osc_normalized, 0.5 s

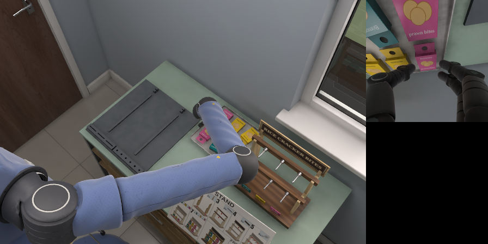R 946 -278 62, 57 -12 -82, 37 92 12, 55, tips 0 -39 176, 15 38 178, -15 38 178. Base. Camera 19 -694 1620, 43 31 -85, 52 -85 -4

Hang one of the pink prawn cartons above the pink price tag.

[-0.001, -0.003, -0.045, 0.002, -0.008, -0.008, 0.27, 0.000, 0.000, 0.000, 0.000, 0.000, 0.000, 0.000, 0.000, 0.000, 0.000, 0.000, 0.000]
